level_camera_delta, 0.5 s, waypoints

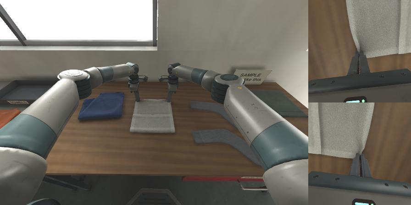R 116 627 626, -5 100 -5, 0 5 100, 4. L -125 627 630, 5 100 -5, -2 -5 -100, 4. Base. Head 2 46. Camera 1442, 0 72 69, 100 0 0

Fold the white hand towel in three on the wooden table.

R501504490499500500496 L499504490500500500496 B500500500 E501500
